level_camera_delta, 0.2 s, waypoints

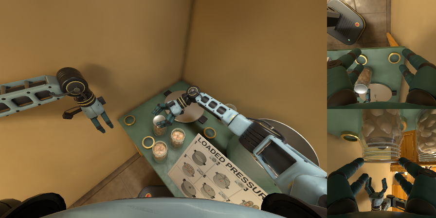R -27 531 335, -81 50 -32, 36 0 -93, 65, tips 19 -40 131, 19 40 131, -19 36 131, -19 -36 131. L -269 456 277, 0 100 0, -61 0 79, 77, tips 19 47 131, 19 -47 131, -19 -46 131, -19 47 131. Base. Head 0 53. Camera 683, 0 80 60, 100 0 0

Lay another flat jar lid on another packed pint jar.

R501506500500500500485t500502500i500498500m500500500r500500500 L500500500500500500501t500500500i500500500m500500500r500500500 B500500500 E499500
